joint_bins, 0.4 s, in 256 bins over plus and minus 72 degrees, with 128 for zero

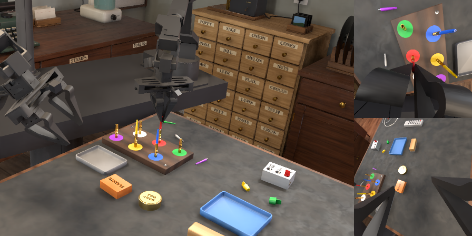R joints 20 9 98 29 40 147, 514 -234 201, 42 49 -77, 62 -77 -15, 66. L joints 48 30 77 0 72 -151, 386 106 96, 0 0 -100, -32 -95 0, 3. Camera 1185 -601 597, -65 63 -42, 65 75 10

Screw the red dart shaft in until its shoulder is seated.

128 128 128 128 128 128 255 128 128 128 128 128 93 71
